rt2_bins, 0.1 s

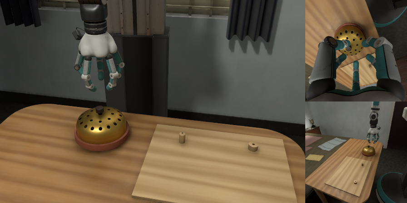R 415 -14 166, 1 0 -100, 4 100 0, 59, tips 0 -38 147, 35 -11 146, 22 30 146, -22 30 146, -35 -12 147. Camera 1182 229 570, -85 -10 -51, -12 99 -1

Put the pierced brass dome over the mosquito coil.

0 124 128 129 128 128 128 159 128 128 128 128 128 128 128 128 128 128 128 128 128 128 128
